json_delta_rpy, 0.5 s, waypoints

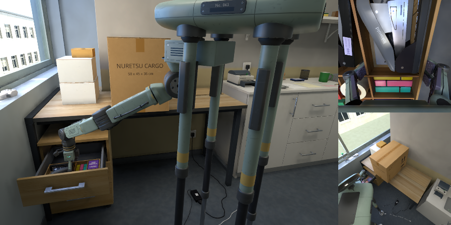R 820 178 440, 0 0 -100, 75 -66 0, 108. Base. Camera -234 762 1194, 52 -79 -33, -83 -55 2

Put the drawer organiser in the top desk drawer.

{"arm": {"position": {"x": -1.0, "y": 0.2, "z": -5.1}, "rotation": {"roll": -0.8, "pitch": -1.0, "yaw": 0.0}, "grip": 1.00}}
